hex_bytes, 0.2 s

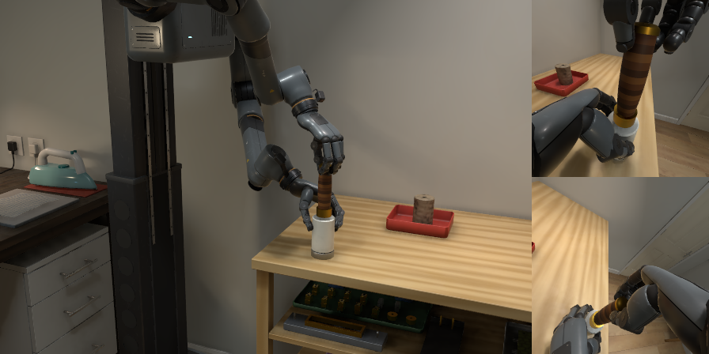R 148 369 1378, 1 100 2, 63 1 -77, 21, tips 17 28 123, 25 63 124, 6 67 123, -14 61 121. L 144 518 1379, 10 74 -66, -99 0 -15, 48, tips 17 -15 123, 26 -79 125, 6 -81 125, -15 -73 121. Base. Camera 601, 0 28 96, 100 0 0

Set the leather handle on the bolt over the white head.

7FA8238018127FDD52F19800800800800800800800812809800800800800800800800800800A89800800800800800800800800800800800800800800800
